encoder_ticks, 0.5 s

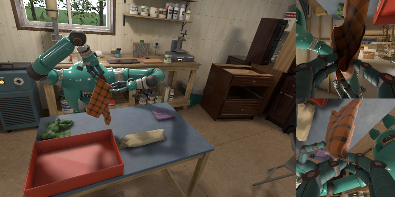R joints 141 43 -50 68 126 -110 -139, 451 17 354, -24 40 -88, -81 -59 -5, 0, tips 0 -6 142, 12 7 145, -12 6 144. L joints 122 82 -74 95 -6 69 14, 477 84 282, -28 -92 -26, 96 -29 0, 30, tips 0 24 146, 12 -23 146, -12 -23 147. Torso joints 321. Base. Camera 1330 -113 689, -79 40 -46, 40 91 11
3657,2538,1477,2820,3481,798,469,0,0,-6,142,12,7,145,-12,6,144,3432,2981,1207,3125,1979,2829,2212,30,0,24,146,12,-23,146,-12,-23,147,321,0,0,2048

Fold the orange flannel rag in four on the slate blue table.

3657,2538,1477,2820,3481,798,469,0,0,9,134,12,-6,139,-12,-6,138,3432,2982,1207,3125,1979,2829,2212,15,0,14,143,12,-16,145,-12,-15,145,321,0,0,2048
